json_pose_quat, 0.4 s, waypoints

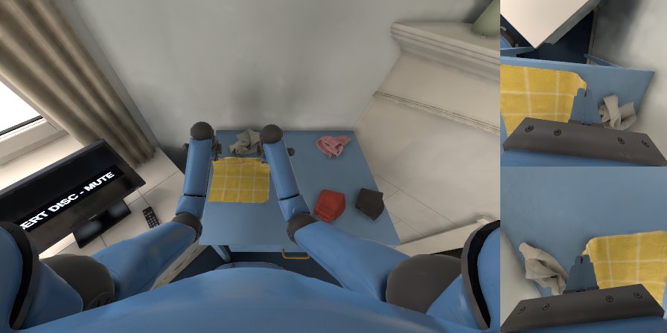R 593 -75 266, 24 -1 -97, -97 6 -24, 2. L 605 161 267, 24 -2 -97, 97 -5 24, 2. Base. Head 0 56. Camera 101 0 948, 56 0 -83, 0 -100 0
{"right": {"position": [0.593, -0.075, 0.266], "rotation": [0.082, -0.681, 0.723, -0.086], "gripper": 0.002}, "left": {"position": [0.605, 0.161, 0.267], "rotation": [0.088, 0.722, 0.682, 0.081], "gripper": 0.002}, "base": [0.000, 0.000, 0.000], "head": [0.000, 0.981]}

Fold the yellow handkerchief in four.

{"right": {"position": [0.593, -0.074, 0.266], "gripper": 0.000}, "left": {"position": [0.606, 0.161, 0.267], "gripper": 0.000}}
